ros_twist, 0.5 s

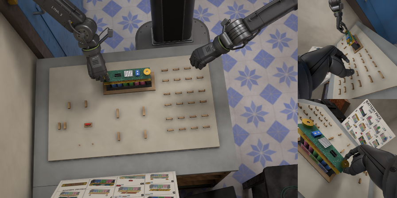R 427 -300 114, 1 0 -100, 98 19 1, 8, tips 6 26 105, 20 54 106, 5 38 59, -9 35 52, -18 34 48. L 423 45 143, 12 -13 -98, -16 98 -15, 13, tips 12 -21 105, 13 -57 105, 6 -37 62, -8 -34 55, -18 -32 50. Base. Camera 961 -103 1364, -32 -3 -95, 7 100 -6

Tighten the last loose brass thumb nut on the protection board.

right_twist: {linear: {x: 0.000, y: 0.000, z: 0.000}, angular: {x: 0.00, y: 0.00, z: 0.00}}
right_gripper: {position: 0.010}
right_thumb: {thumb_x: 0.004, thumb_y: -0.028, thumb_z: 0.005}
right_index: {index_x: -0.009, index_y: 0.030, index_z: 0.007}
right_middle: {middle_x: 0.000, middle_y: 0.000, middle_z: 0.000}
right_ring: {ring_x: 0.000, ring_y: 0.000, ring_z: 0.000}
right_little: {little_x: 0.000, little_y: 0.000, little_z: 0.000}
left_twist: {linear: {x: 0.000, y: 0.000, z: 0.000}, angular: {x: 0.00, y: 0.00, z: 0.00}}
left_gripper: {position: 0.013}
left_thumb: {thumb_x: 0.000, thumb_y: 0.000, thumb_z: 0.000}
left_index: {index_x: 0.000, index_y: 0.000, index_z: 0.000}
left_middle: {middle_x: 0.000, middle_y: 0.000, middle_z: 0.000}
left_ring: {ring_x: 0.000, ring_y: 0.000, ring_z: 0.000}
left_little: {little_x: 0.000, little_y: 0.000, little_z: 0.000}
cmd_vel: {linear: {x: 0.000, y: 0.000}, angular: {z: 0.000}}
